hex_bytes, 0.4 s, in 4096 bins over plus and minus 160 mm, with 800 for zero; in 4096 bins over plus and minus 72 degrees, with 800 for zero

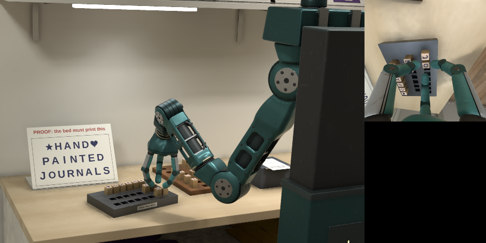R -43 580 1742, -8 100 1, 7 2 -100, 28, tips 0 -22 152, 20 11 153, -20 11 153. Base. Camera 649, 1 22 98, 100 -5 0

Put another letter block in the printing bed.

9373AB7678A37CEB2CD228008118007EF7F57FF81C7F6801800800800
